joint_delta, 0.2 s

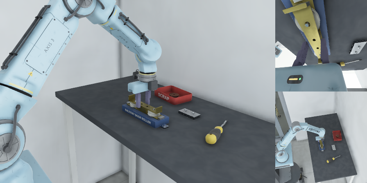R joints -19 38 -16 93 -4 60 73, 600 85 57, 0 0 -100, 100 0 0, 36. Torso joints 433. Base. Camera 9 -577 412, 60 73 -33, 77 -63 1

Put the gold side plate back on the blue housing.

R501501500494498506498509 B500500500
